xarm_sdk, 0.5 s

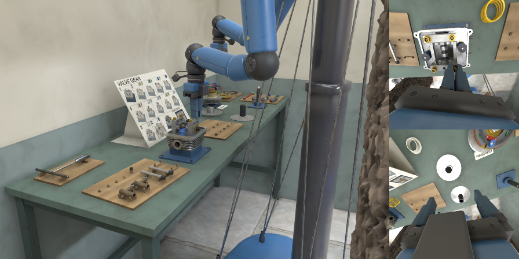R 562 -393 265, 0 0 -100, 0 -100 0, 94. L 310 145 157, 0 0 -100, -4 -100 0, 9. Base. Camera -435 1143 484, 58 -76 -30, -80 -60 0
right.set_servo_cartesian([562.4, -393.3, 264.5, 180.0, 0.0, 0.0])
right.set_gripper_position(850)
left.set_servo_cartesian([310.2, 144.5, 157.2, 179.9, 0.0, -2.4])
left.set_gripper_position(81)
base.move(0.0, 0.0, 0.0)

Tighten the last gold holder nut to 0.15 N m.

right.set_servo_cartesian([562.3, -393.5, 264.6, 180.0, 0.0, 0.0])
left.set_servo_cartesian([309.5, 143.8, 157.3, 180.0, 0.0, -1.6])
left.set_gripper_position(216)
base.move(0.0, -0.2, 0.0)
